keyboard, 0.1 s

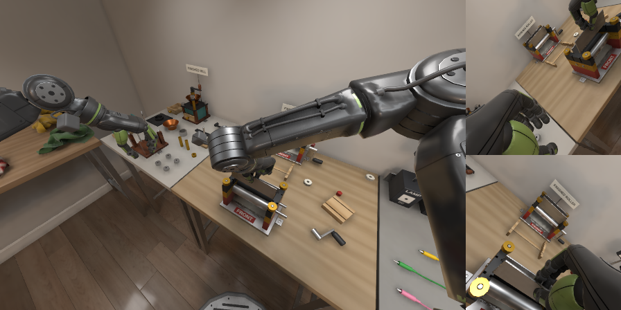R 59 370 308, 9 100 1, 59 -6 80, 0, tips 15 39 124, 24 52 126, 6 53 125, -10 43 56, -22 42 51. L -270 320 367, 0 100 -1, -81 0 -58, 30, tips 15 -24 125, 21 -69 126, 4 -69 126, -13 -69 122, -27 -71 109. Base. Camera 551, 0 67 74, 100 0 0

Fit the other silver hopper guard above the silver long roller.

R> f2
